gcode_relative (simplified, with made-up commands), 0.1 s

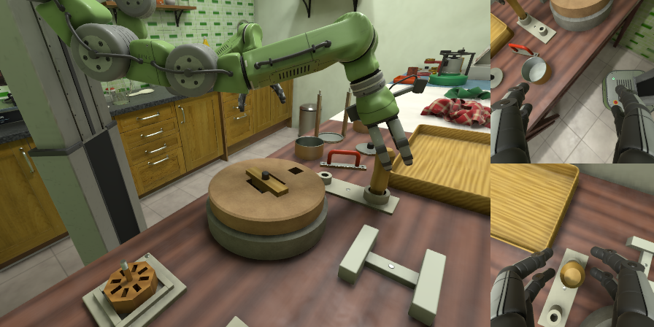R 751 -241 125, 44 -13 -89, -28 -96 1, 57, tips 18 -36 147, 18 36 147, -18 37 146, -18 -36 147. L 478 136 159, 14 -54 -83, -99 -1 -16, 126, tips 18 74 147, 18 -74 147, -18 -74 147, -18 74 147. Base. Camera 463 -733 366, -6 89 -45, 100 4 -5

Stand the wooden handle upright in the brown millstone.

T1 G91 G1 X0.0 Y0.0 Z0.0 A0.0 B0.0 C0.0 S56.0
T1 M100 (middle) 0.0 -8.7 0.0
T1 M100 (ring) 0.0 9.1 0.1
